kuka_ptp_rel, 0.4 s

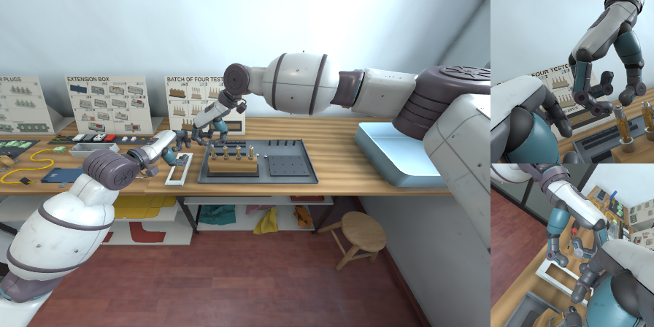R joints 122 24 -94 90 111 -54 -33, 722 127 156, 1 1 -100, -4 100 1, 5, tips 24 40 133, 27 76 135, 8 54 92. L joints 39 42 -7 128 37 -51 32, 703 218 134, 45 -39 -80, -85 7 -51, 10, tips 24 -36 133, 26 -80 135, 9 -54 92. Torso joints 393. Base. Head 0 45. Camera 231 -1 545, 71 0 -71, 0 -100 0

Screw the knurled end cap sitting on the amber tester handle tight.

R: PTP_REL {A1 -3.82, A2 -9.69, A3 5.94, A4 -16.36, A5 10.00, A6 -27.55, A7 -41.51}
R: GRIP(4.5)
L: PTP_REL {A1 -0.02, A2 -0.02, A3 -0.02, A4 0.02, A5 -0.05, A6 -0.01, A7 0.01}
